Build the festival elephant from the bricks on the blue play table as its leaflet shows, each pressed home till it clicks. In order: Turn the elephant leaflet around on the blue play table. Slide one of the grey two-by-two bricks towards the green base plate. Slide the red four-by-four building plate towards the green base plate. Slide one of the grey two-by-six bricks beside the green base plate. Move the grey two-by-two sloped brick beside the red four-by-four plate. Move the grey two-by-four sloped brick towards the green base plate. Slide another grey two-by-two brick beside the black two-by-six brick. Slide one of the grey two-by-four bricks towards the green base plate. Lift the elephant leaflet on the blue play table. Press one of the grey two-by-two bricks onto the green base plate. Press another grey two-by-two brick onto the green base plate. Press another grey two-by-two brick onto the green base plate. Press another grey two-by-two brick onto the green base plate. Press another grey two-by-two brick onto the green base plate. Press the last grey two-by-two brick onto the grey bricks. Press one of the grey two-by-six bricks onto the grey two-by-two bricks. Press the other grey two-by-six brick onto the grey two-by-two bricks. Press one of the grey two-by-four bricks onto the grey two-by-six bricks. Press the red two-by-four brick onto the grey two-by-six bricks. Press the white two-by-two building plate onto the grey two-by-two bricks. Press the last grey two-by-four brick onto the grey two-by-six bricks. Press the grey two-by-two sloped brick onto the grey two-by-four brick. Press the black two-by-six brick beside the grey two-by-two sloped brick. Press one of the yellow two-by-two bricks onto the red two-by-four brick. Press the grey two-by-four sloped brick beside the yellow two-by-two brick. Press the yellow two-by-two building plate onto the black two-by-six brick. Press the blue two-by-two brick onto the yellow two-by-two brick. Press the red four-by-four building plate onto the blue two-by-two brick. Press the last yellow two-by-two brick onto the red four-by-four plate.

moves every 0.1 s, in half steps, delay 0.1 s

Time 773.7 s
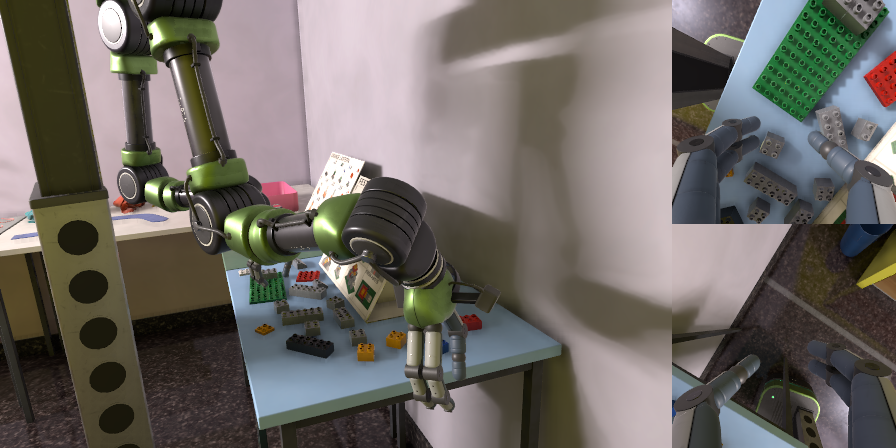C515 R529587379516598487444499417052t500465645i512534646m488534646e453544435 L455605520494600508582500557052t500535646i512466647m488466647e373546553

L515516459501538504500
L506510480499522502500
L502504491
L500502500498504500500
L498500500
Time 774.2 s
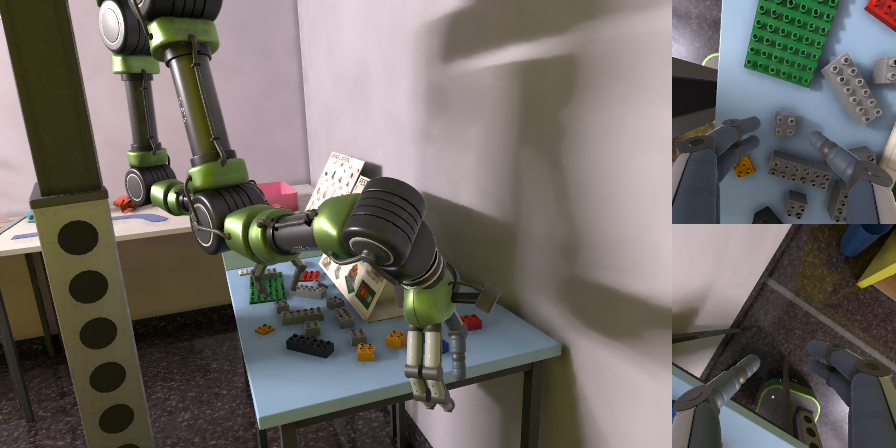C515 R529587379516598487444499417052t500465645i512534646m488534646e453544435 L458608513494599510593502537052t500535646i512466647m488466647e375546551

L498500500500500500500
hold
hold
L499520502t500496500i500504500m500504500
L500540502t500495500i500505500m500505500
L500550502t500495500i500505500m500505500
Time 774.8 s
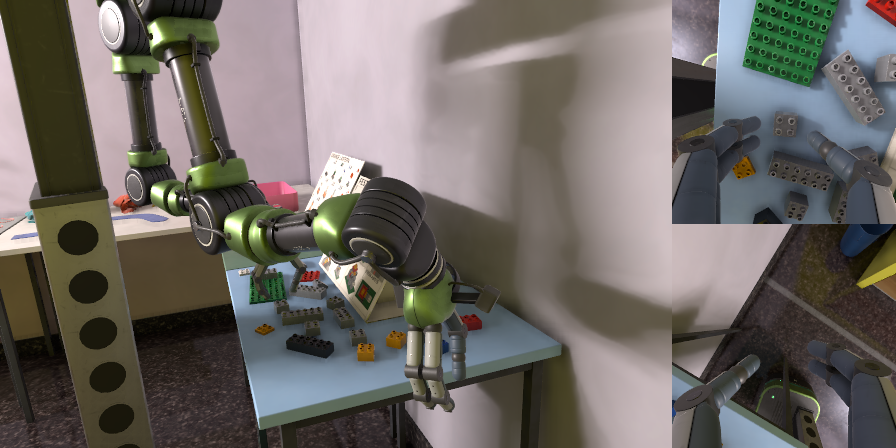C515 R529587379516598487444499417052t500465645i512534646m488534646e453544435 L458610513493599510593503537049t500533646i512468647m488468647e375546551

L499542502t500495500i500505500m500505500
L499526502t500495500i500505500m500505500
Lt500495500i500505500m500505500
Lt500495500i500505500m500505500
Lt500495500i500505500m500505500
